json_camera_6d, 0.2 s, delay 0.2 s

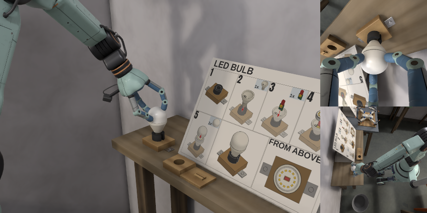R -20 17 1070, 55 77 32, 39 -58 72, 45, tips 0 -29 145, 26 16 145, -28 15 146. Camera 520, -5 -93 -37
{"arm": {"position": [-0.020, 0.017, 1.070], "rotation": [-0.739, 0.268, 0.618, 0.389, -0.579, 0.716], "gripper": 0.045, "thumb": [0.000, -0.029, 0.145], "index": [0.026, 0.016, 0.145], "middle": [-0.028, 0.015, 0.146]}}

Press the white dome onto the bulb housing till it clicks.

{"arm": {"position": [-0.020, 0.020, 1.071], "rotation": [-0.739, 0.267, 0.618, 0.390, -0.578, 0.717], "gripper": 0.031, "thumb": [0.000, -0.023, 0.143], "index": [0.019, 0.013, 0.143], "middle": [-0.021, 0.011, 0.144]}}
